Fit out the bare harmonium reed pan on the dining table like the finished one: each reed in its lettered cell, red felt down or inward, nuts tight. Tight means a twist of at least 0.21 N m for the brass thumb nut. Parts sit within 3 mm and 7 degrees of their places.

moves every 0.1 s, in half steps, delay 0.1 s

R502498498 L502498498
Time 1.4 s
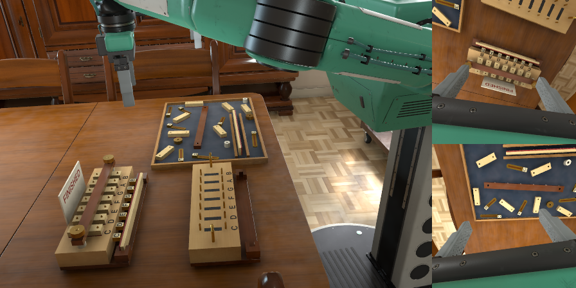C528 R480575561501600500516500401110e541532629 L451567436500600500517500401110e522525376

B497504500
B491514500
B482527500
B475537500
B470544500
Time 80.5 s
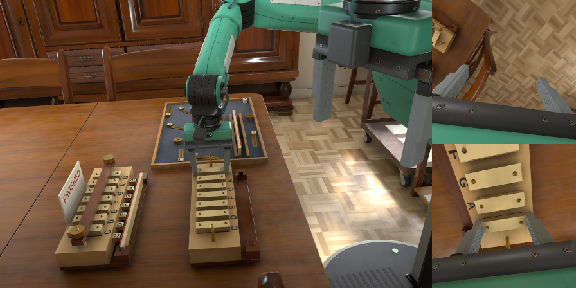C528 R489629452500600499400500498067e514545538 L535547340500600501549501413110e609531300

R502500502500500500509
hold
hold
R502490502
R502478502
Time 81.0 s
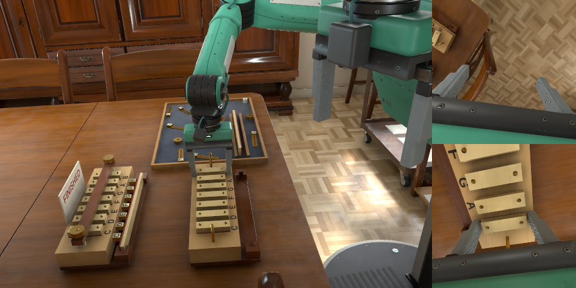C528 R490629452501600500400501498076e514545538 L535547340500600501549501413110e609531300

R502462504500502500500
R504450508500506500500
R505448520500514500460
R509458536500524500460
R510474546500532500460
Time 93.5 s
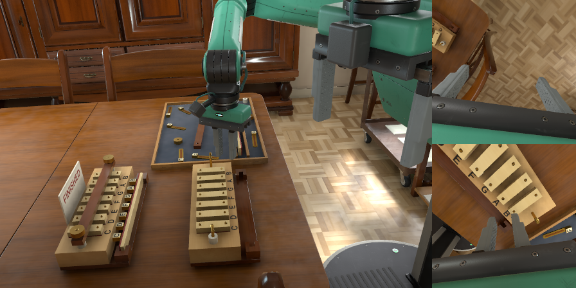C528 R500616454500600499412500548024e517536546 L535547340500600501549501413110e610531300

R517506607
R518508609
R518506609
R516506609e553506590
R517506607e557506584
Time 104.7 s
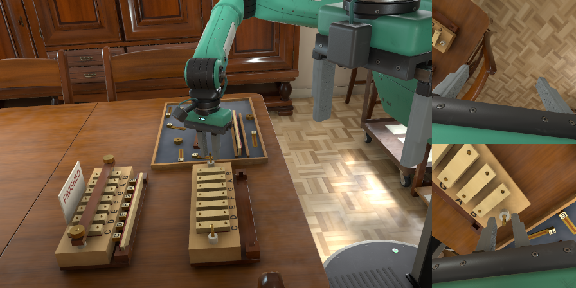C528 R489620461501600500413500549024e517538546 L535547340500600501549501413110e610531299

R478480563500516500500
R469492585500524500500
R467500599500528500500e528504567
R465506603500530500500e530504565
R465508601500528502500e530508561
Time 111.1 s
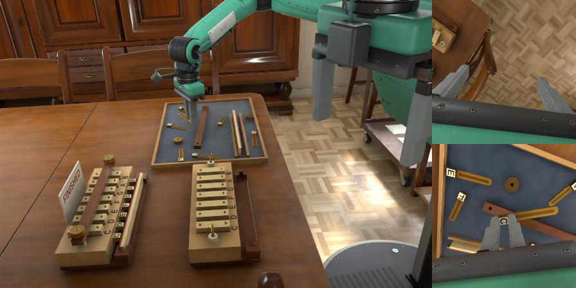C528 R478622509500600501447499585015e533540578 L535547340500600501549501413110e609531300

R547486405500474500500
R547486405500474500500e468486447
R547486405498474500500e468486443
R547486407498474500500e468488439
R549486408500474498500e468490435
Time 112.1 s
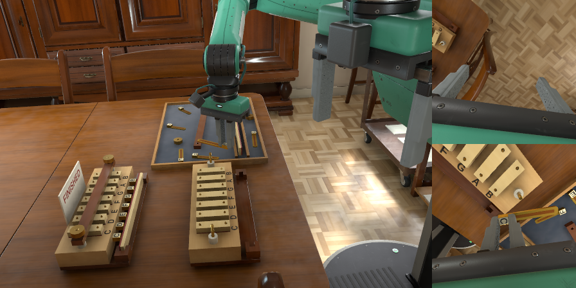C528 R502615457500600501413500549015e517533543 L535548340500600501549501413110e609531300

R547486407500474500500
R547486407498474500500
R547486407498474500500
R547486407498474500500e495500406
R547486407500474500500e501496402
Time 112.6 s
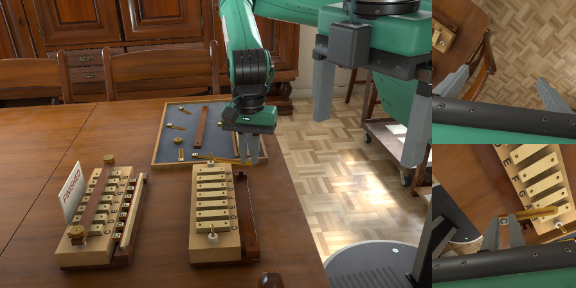C528 R515612431500600501403500526015e514533518 L535547340500600501549501413110e609531300

R547490407500474500500
R547504409498474500500
R543520415498476500500
R532542435498482500500
R521556459498488500500
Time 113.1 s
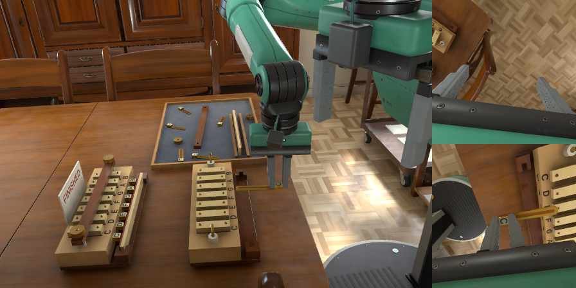C528 R525612408500600501400500504015e515535498 L535548340500600501549501413110e609531300

R511548480498494500500
R506532494
R502518502
R502510502
R502504502
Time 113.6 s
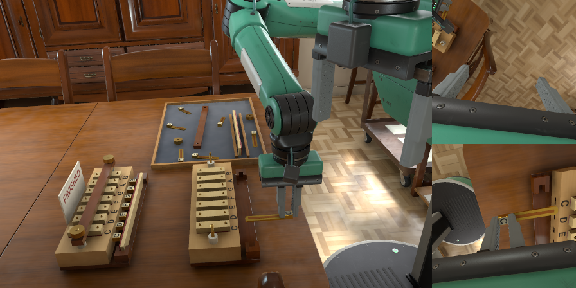C528 R528624402500600500400500498015e516542490 L535547340500600501549501413110e609531300

hold
hold
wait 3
R502496504
hold
R502498504
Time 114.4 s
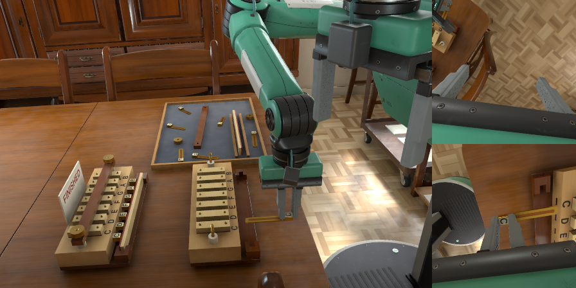C528 R528624402500600500400500498015e516542490 L535547340500600501549501413110e609531300

hold
hold
R500512502
R500526502500500502500
R502532502
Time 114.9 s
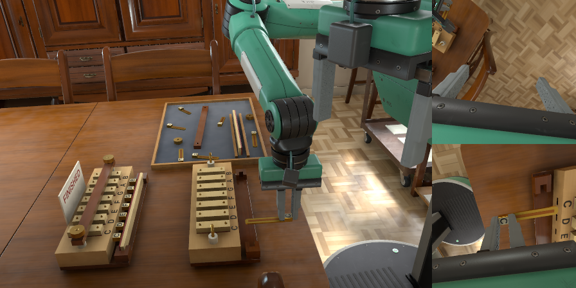C528 R528627403500600500400500498015e516544490 L535547340500600501549501413110e609531300

R500532502
R494526502
R486518502500500502500
R478508501
R474500501
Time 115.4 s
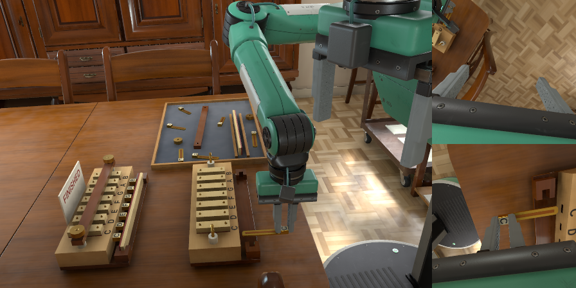C528 R525634402499600501400499498015e515548489 L535547340500600501549501413110e609531300

R464498503500500500500
R456498503
R450498500
R450498500
R462498501
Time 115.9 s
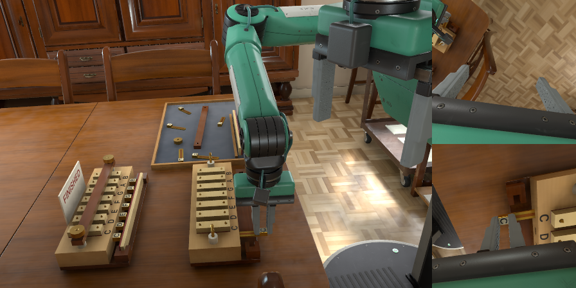C528 R513634402499600501400499498015e515550490 L535547340500600501549501413110e609531300

R474498501
R486498502
R492498502
hold
R500498502500500500510
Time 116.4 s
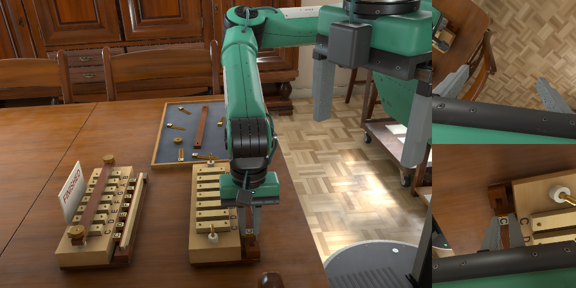C528 R509634402499600501400499498015e515551491 L535547340500600501549501413110e609531300

R500498502500500500505
hold
R500500502
R502498502
R502490502
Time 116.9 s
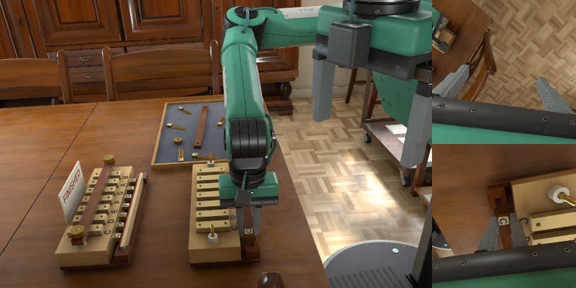C528 R508634402499600501400499498020e515551490 L535548340500600501549501413110e609531300

R502482502
R502484502e502488496
R504488502
R512494502
R520496503
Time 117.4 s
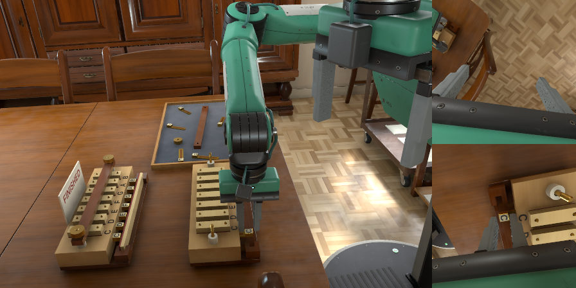C528 R509631402499600501400499498020e515548491 L535548340500600501549501413110e609531300

R528498503
R534498503
R530500503
R520500503
R512498500
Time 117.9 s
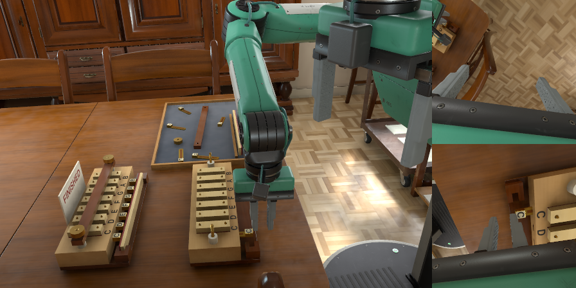C528 R516631402499600501400499498020e515547491 L535547340500600501549501413110e609531300

R508500500
R506510502
R502518504
R494516502
R486508502
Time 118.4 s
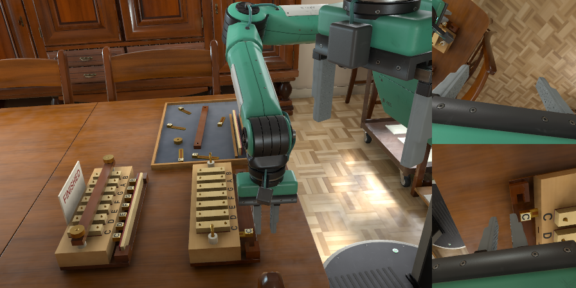C528 R517634402499600501400499498020e515548490 L535547340500600501549501413110e609531300

R482502501
R482498501
R486498502
R492498502
hold
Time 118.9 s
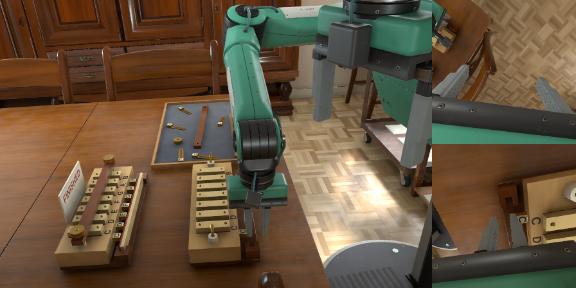C528 R512635402499600501400499498019e515550490 L535547340500600501549501413110e609531300

R504498502
hold
hold
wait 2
R502494502
R502484502
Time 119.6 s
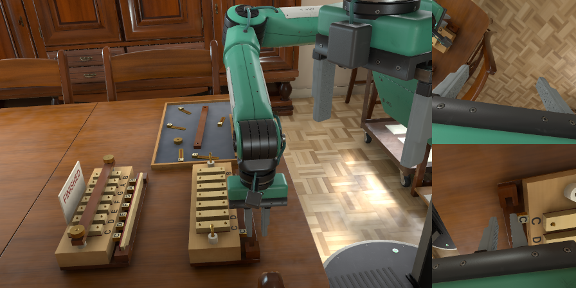C528 R513635402499600501400499498020e515550490 L535547340500600501549501413110e609531300

R502474506500498500505
R503468522500492500500
R503468546500486500500
R506476574500476500500
R507486594500466500500
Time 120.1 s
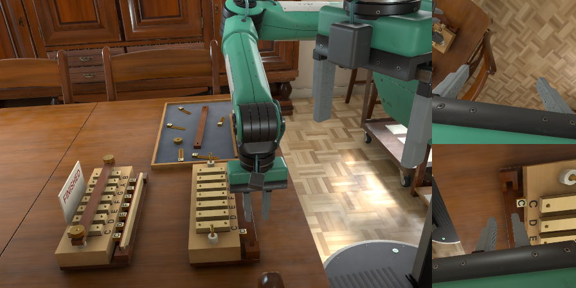C528 R513628411499600501401499487025e513544500 L535548340500600501549501413110e609531300

R509494602500462500500
R511496604500462500500e495488598
R509498606500462500500e501486596
R509498606500464500500
R509498606502464498500
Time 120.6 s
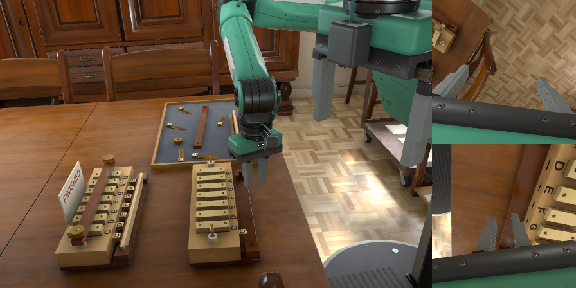C528 R515627439499600499412499453025e513541527 L535548340500600501549501413110e610531299

R509498606502462498500
R509498604500462500500
R509498606500462500500e531496601
R509498606502464500500e537494599
R509498604502464500500e541500593
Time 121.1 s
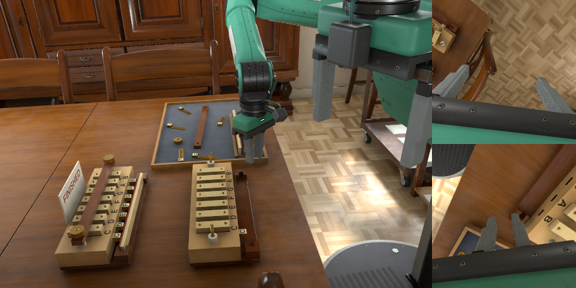C528 R518627468499600499434499425025e520540556 L535548340500600501549501413110e609532300

R509500606502462498500e549500600
R509498606502462498500
R509498606502462500500
R509498606502462500500
R511500606502464500500e577510589
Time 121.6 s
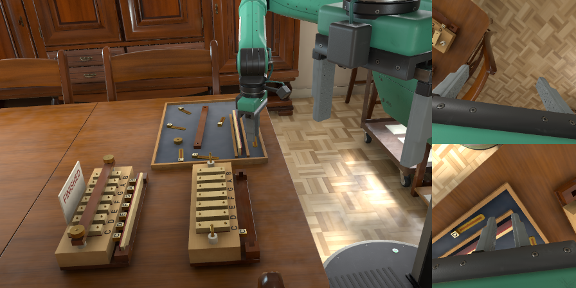C528 R520627496500600500464500407025e537542583 L535547340500600501549501413110e609531300

R509500604502464500500e581510583
R509502596502466500500e580516573
R507504582502470500500
R504508560502478500500
R503508536502486500500
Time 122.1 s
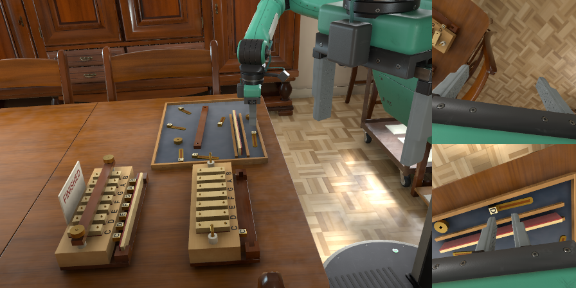C528 R522628520500600500493500400025e558546601 L535547341500600501549501413110e609531299

R503508518
R502506508500498500500
R502504504
hold
hold
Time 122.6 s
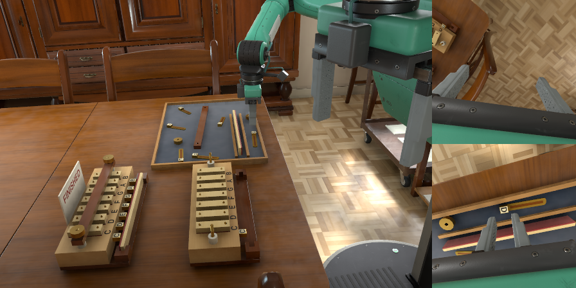C528 R522629523500600500496500400025e560547603 L535547341500600501549501413110e609531300

hold
hold
hold
R500498498
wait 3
R502510500
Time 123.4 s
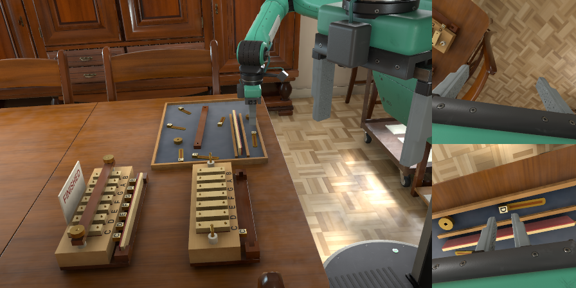C528 R522629522500600500496500400025e559547603 L535547340500600501549501413110e609531300

R504522500500498498500
R502530500
R502532500
R502528500e492518496
R502520500e496516500
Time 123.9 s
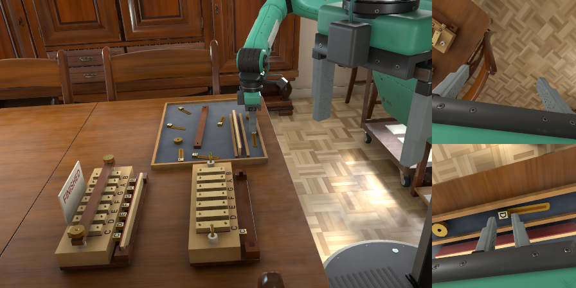C528 R522636522501600500497501400025e557550601 L535547340500600501549501413110e609531300

R502512500e496512498
R500506502
hold
R502500500
R502500500500500500475
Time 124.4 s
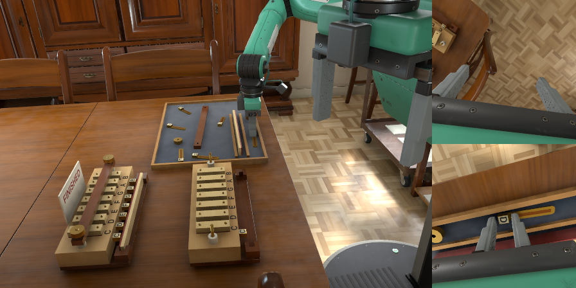C528 R522639522501600500496500400025e557552602 L535547340500600501549501413110e609531300

hold
R502498500
hold
R502496500
R502484500
R502472496500502502500
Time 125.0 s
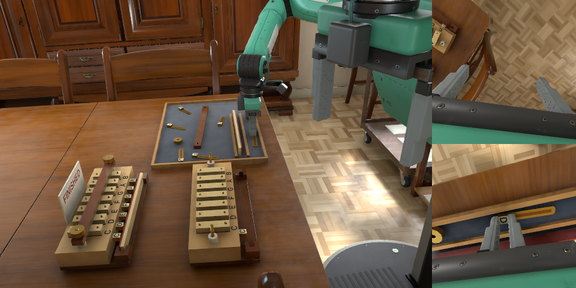C528 R522638522501600500497500400015e557551602 L535547341500600501549501413110e609531300

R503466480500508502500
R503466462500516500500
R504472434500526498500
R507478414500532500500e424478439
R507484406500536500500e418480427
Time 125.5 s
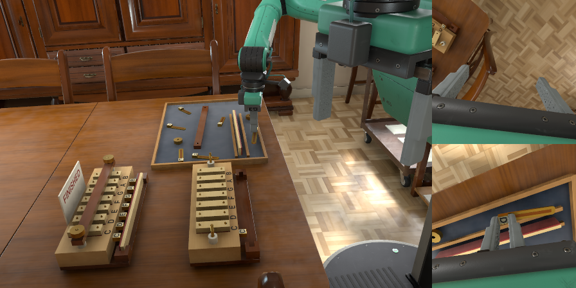C528 R523631509501600501478501402015e547547593 L535547341500600501549501413110e609531300

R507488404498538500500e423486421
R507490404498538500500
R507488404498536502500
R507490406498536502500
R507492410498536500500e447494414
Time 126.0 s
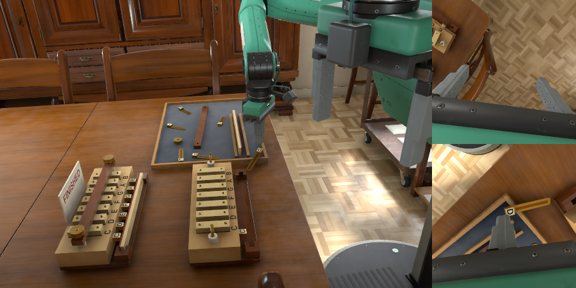C528 R524628485500600501449501414000e530545575 L535547340500600501549501413110e609531300

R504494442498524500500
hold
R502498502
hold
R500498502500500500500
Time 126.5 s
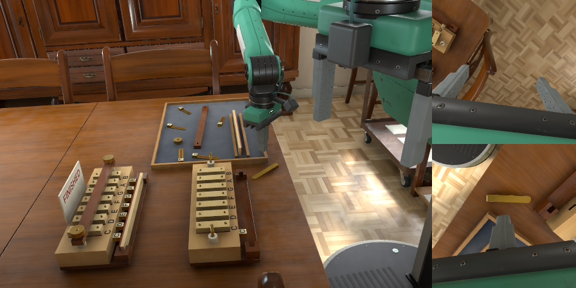C528 R524627475500600500437500422000e523544563 L535547340500600501549501413110e609531300

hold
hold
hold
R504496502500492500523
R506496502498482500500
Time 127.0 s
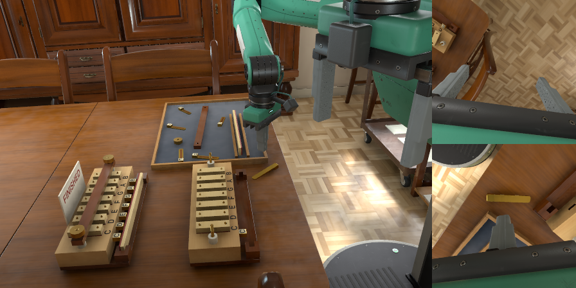C528 R524627475500600500438500422000e523544563 L535547340500600501549501413110e609531300

R508498500498472498500
R508500500498466498500
R510502500498464498500
R510502500498462498500
R510502500500462498500
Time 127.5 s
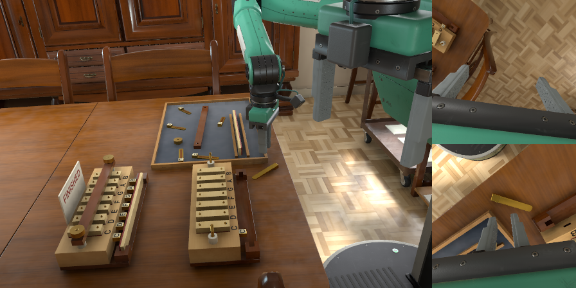C528 R526627475502600499463500407023e523545564 L535547340500600501549501413110e609531300

R510504502500462498500
R510504502500462496500e498498498
R510504502498462496500e498498494
R510504500498464498500
R510504502500464498500
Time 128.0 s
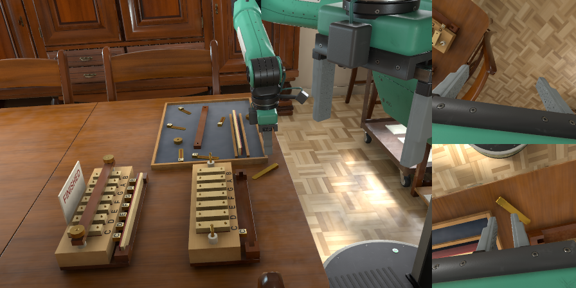C528 R528628475506600499498499400023e523545563 L535547340500600501549501413110e609531300

R510504502502462498500
R510504502500462498500
R510504502500462496500
R510504502500464496500
R510504502500464498500
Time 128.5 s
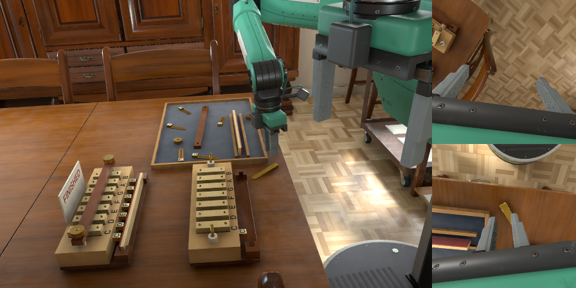C528 R530630475508600502534499406023e522546562 L535547340500600501549501413110e609531299

R510504502502464498500
R508504502502470498500e494496488
R506504502500478498500
R504502502500486500500
R502502502500492500500
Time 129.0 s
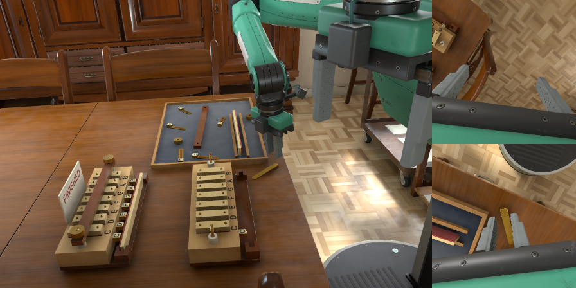C528 R532631475509599505559499419023e521546560 L535547340500600501549501413110e609531300

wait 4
R502498502
hold
R502498504
hold
R502500502
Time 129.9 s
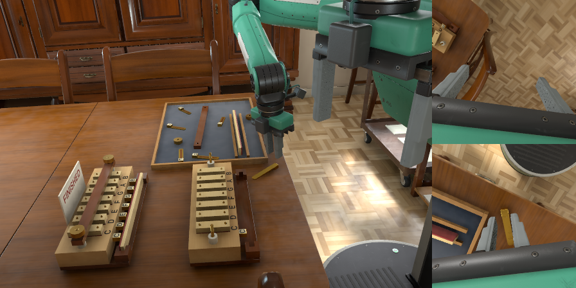C528 R532632475509599505560499420023e521546560 L535547340500600501549501413110e609531300

hold
hold
R502508502
R502520500
R502530500
R502532502
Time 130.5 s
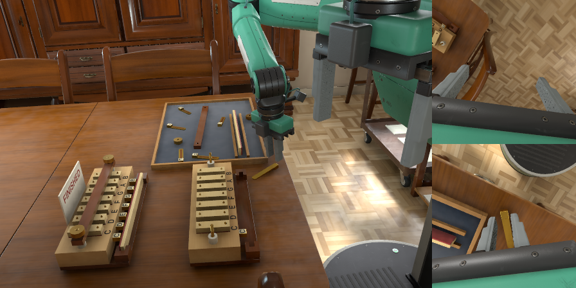C528 R532636475509599506560499420023e520549559 L535547340500600501549501413110e609531300

R502528502
R502522500
R502514500
R502506502
R502502502
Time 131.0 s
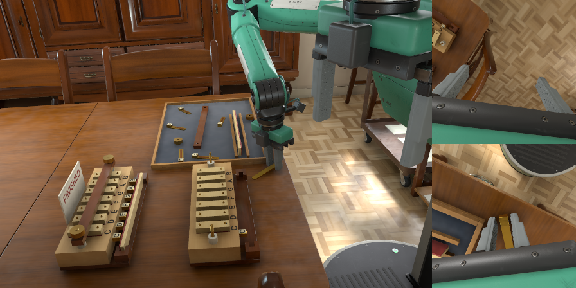C528 R532641475509599506560499420023e520552558 L535547340500600501549501413110e609531300

hold
hold
R502498502500498500477
hold
R502498502500500500500
hold
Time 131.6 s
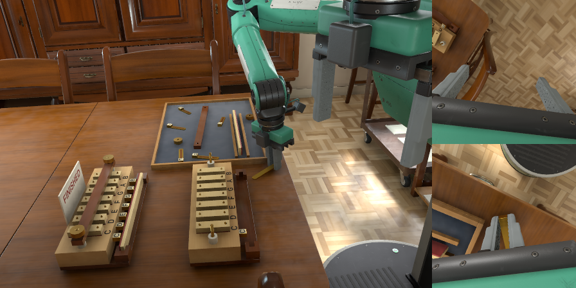C528 R533641475509599506560499420013e520552558 L535547340500600501549501413110e609531300

R500496500
R500486500
R500472502500504500500
R494454508500514500500e509472516
R486446514500524500500e513464520
R477456517500530500500e515476525
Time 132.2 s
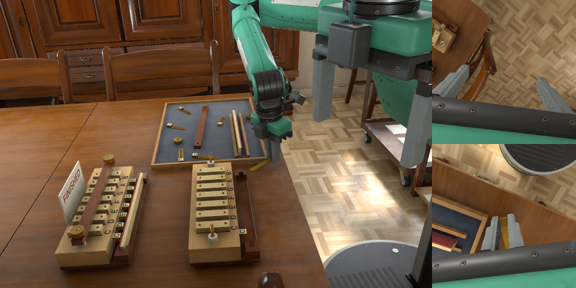C528 R531633476510599505552499415013e522547561 L535547340500600501549501413110e609532300

R473474517500534500500
R475488517500536500500
R475492517500536500500
R473496517500536502500
R473500517500536502500
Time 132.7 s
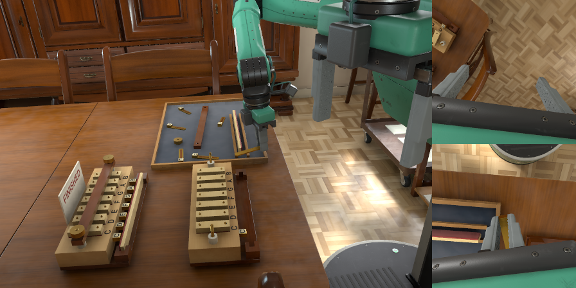C528 R524629480511599502524499403013e525546567 L535547340500600501549501413110e609531300

R475500519500536500500
R475500519500536500500
R473500517500536502500e510498514
R475500517500536502500e510496514
R475498517500536500500e509500516
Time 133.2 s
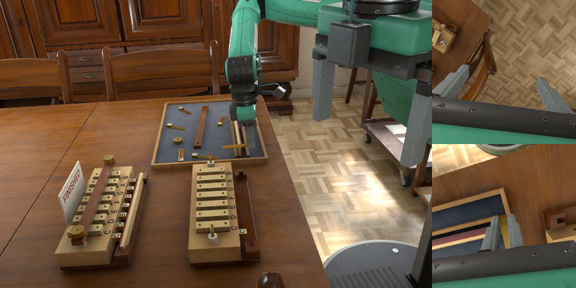C528 R517629485510600499490500401013e528546572 L535548340500600501549501413110e609532300

R473498517500538500500e509502516
R473500517500536500500e508502512
R473500517500536502500e508502510
R473500517500536502500e508500510
R473500517500536500500
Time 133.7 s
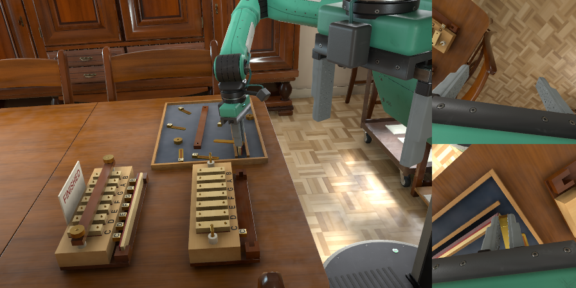C528 R508630490508600495453500412013e531546577 L535548340500600501549501413110e609532300

R473498517500536500500
R475500517500536500500
R475502517500536502500
R475504515500534502500
R482504513500526500500
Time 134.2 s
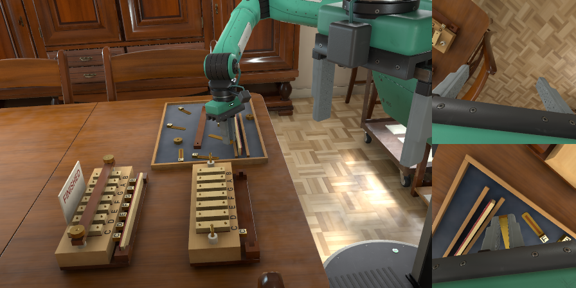C528 R502630494506600493429500430013e533547579 L535547340500600501549501413110e609532300

R488504510500518500500
R494506506500510500500
R498504504500506500500
R500502502
hold
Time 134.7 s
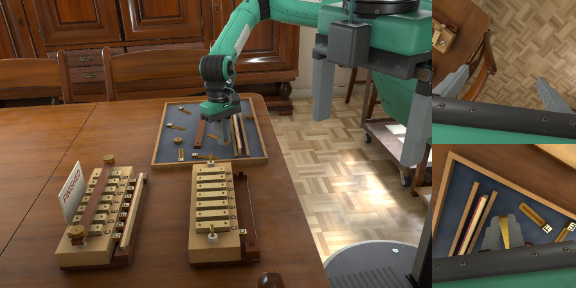C528 R499632495506600492420500440013e533548580 L535547340500600501549501413110e609532300

hold
hold
R502506500
R502516500
R502524500
R502526500498502500500
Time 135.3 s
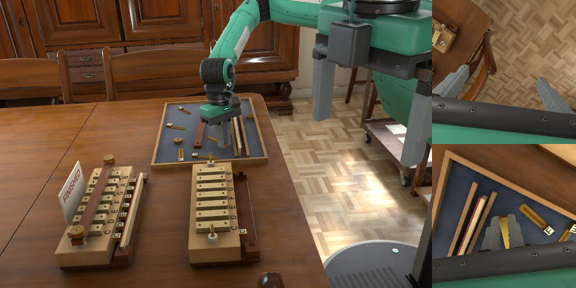C528 R499634495506600492420500440013e533549580 L535547340500600501549501413110e609532300

R502522500e494504494
R502516502e496502496
R502508500
R502506500
hold
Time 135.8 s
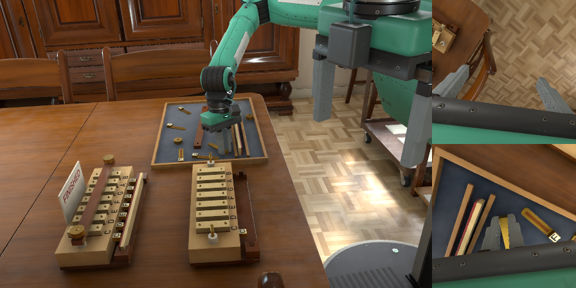C528 R499639495506599492419500441013e532551579 L535547340500600501549501413110e609531300

hold
R502500502500500500510
R502500502500500500509
hold
hold
hold
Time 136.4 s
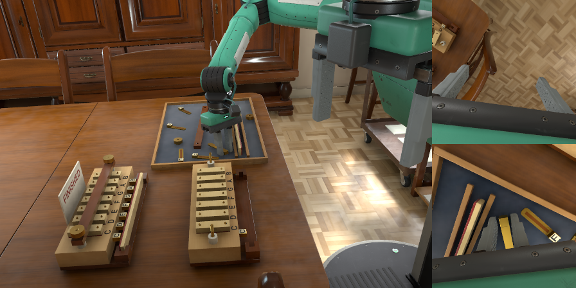C528 R499640495506599492419500441022e532551579 L535547340500600501549501413110e609531300

R502488500
R502478500
R500478500496500498500
R500484500490500494500
R502486502482500487500
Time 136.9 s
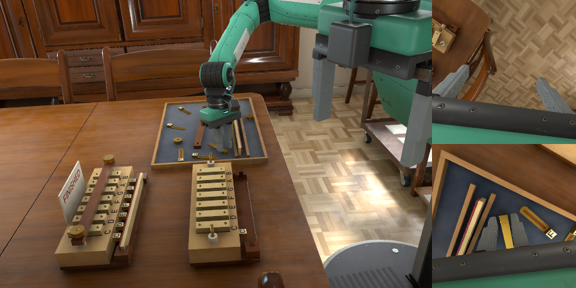C528 R499636495507599490419500441022e533550579 L535547340500600501549501413110e609531300

R502486502477498481500
R502486502473498479500
R502488500471500479500
R502486500471500479500
R502486500473500479500
